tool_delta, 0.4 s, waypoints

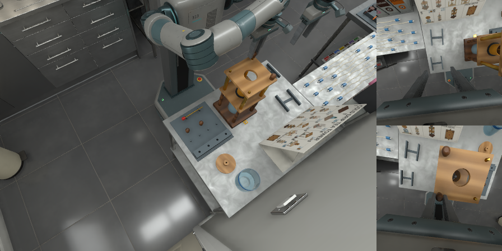R 310 739 670, 0 100 0, -83 0 -56, 23. L 542 736 765, 0 100 0, -83 0 -56, 73. Base. Camera 1901, 2 92 39, 100 -2 0

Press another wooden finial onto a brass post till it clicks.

R500499512500500501491 L500500500500501500500 B501501500
